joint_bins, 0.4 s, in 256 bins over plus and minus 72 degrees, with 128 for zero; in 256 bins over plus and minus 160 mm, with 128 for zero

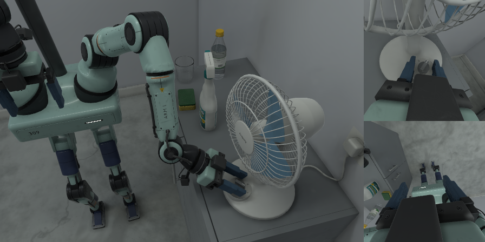R joints -44 19 3 90 -18 84 50, 295 39 327, 0 0 -100, 0 -100 0, 94. L joints 17 40 -5 103 -124 54 147, 462 500 60, 38 78 -49, 90 -44 0, 46. Torso joints 329. Camera 833 274 747, -68 13 -72, 23 97 -4

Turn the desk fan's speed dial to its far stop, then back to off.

128 128 128 127 128 128 128 255 124 147 135 87 177 158 108 125 127
